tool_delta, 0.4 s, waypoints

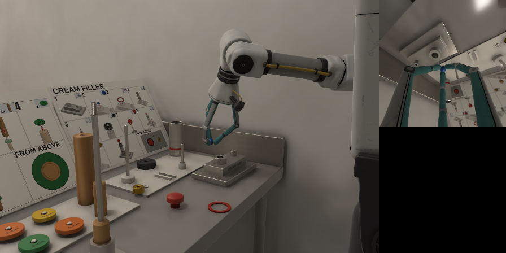R 65 256 973, -18 91 36, -97 -21 7, 12, tips 0 -12 199, 11 6 199, -12 7 199. Base. Camera 371, 0 22 98, 100 0 0

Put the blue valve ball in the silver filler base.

R504470513500500496488t500511497i483492493m517491493 B500500500
